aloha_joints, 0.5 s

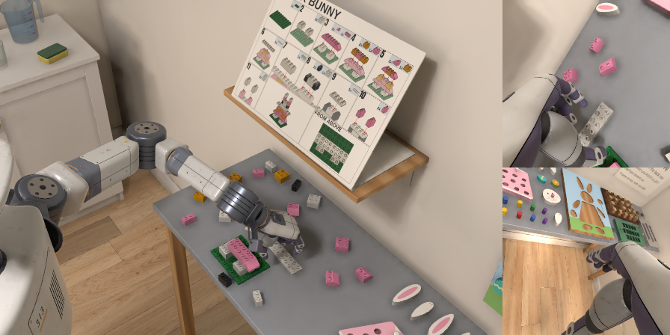R joints 68 62 -42 135 -112 102 -120, 444 -238 1027, 0 0 -100, 100 0 0, 96, tips 15 -12 123, 21 106 124, 4 106 125, -13 107 122, -28 104 102. L joints 65 57 -68 111 44 -81 59, 571 280 874, -3 9 -100, -99 -14 1, 40, tips 15 -9 124, 15 -84 125, 7 -43 74, -10 -40 63, -22 -40 58. Torso joints 623. Base. Camera 449 -612 1944, 4 75 -66, 100 -6 0
[1.136, 0.987, -1.188, 1.942, 0.766, -1.419, 1.028, 0.42, 0.015, -0.009, 0.124, 0.015, -0.084, 0.125, 0.007, -0.043, 0.074, -0.010, -0.040, 0.063, -0.022, -0.040, 0.058, 1.193, 1.075, -0.741, 2.361, -1.962, 1.774, -2.089, 1.00, 0.015, -0.012, 0.123, 0.021, 0.106, 0.124, 0.004, 0.106, 0.125, -0.013, 0.107, 0.122, -0.028, 0.104, 0.102, 0.623, 0.000, 0.000, 0.000]

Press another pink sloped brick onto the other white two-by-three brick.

[1.202, 0.858, -1.240, 1.594, 0.961, -1.055, 0.315, 0.42, 0.015, -0.008, 0.124, 0.015, -0.084, 0.125, 0.007, -0.043, 0.074, -0.010, -0.040, 0.066, -0.022, -0.039, 0.060, 1.191, 1.076, -0.741, 2.362, -1.963, 1.773, -2.089, 1.00, 0.015, -0.012, 0.123, 0.021, 0.106, 0.124, 0.004, 0.106, 0.125, -0.013, 0.107, 0.122, -0.028, 0.104, 0.102, 0.623, 0.000, 0.000, 0.000]
